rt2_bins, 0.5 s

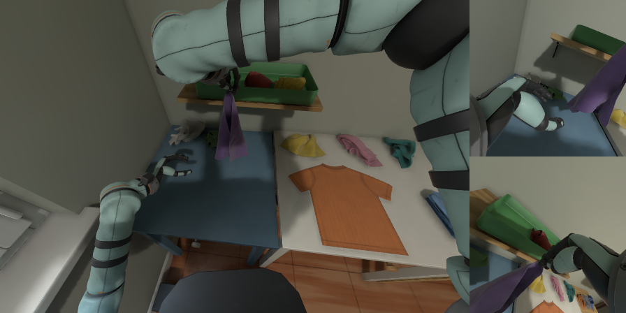R 554 -11 1141, 29 -19 -94, 79 -51 34, 0, tips 11 48 99, 18 37 103, 3 44 105. L 477 139 926, 32 -85 -42, -94 -35 0, 43, tips 13 -12 104, 18 -67 105, 4 -67 105. Base. Head -3 41. Camera 152 -3 1346, 65 -4 -76, -5 -100 1

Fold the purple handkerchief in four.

0 128 128 128 128 128 128 255 128 128 128 128 128 128 128 128 128 120 108 128 128 129 146 142 128 125 128 128 131 128 128 129 128 128 128 128 128 128
